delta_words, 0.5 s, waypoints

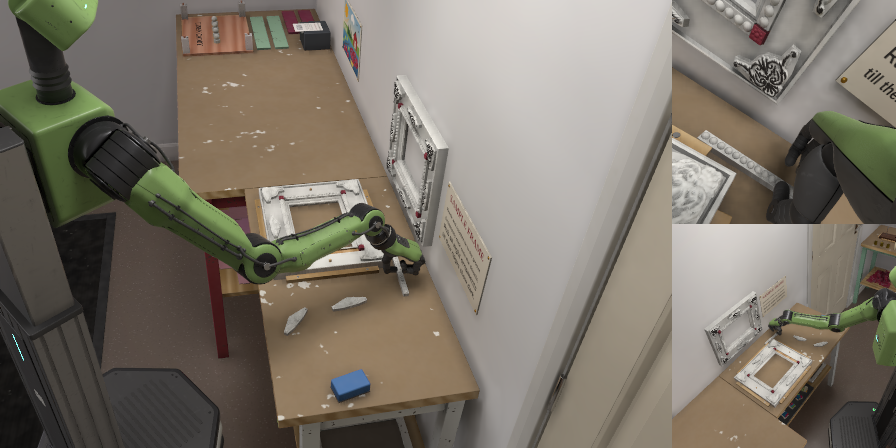R 206 1147 1182, 1 100 -1, 99 -1 13, 12, tips 18 28 106, 18 66 107, 6 44 74, -10 40 66. Base. Camera 1171, 2 64 77, 100 -3 0

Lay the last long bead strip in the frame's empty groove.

R right 1 down 23 tipaway 0 close 1t500501500i500499500m500499500r500499499 B500500500
